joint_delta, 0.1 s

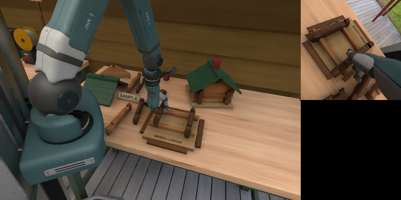R joints -29 27 130 23 147, 405 199 872, 28 53 -80, -37 -71 -60, 0, tips 60 87 72, 22 53 78, 6 33 82. Torso joints 650. Base. Camera 132 -428 1375, 30 76 -57, 93 -35 2

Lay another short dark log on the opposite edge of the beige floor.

R495503498500505500t493502499i500500500m500500500
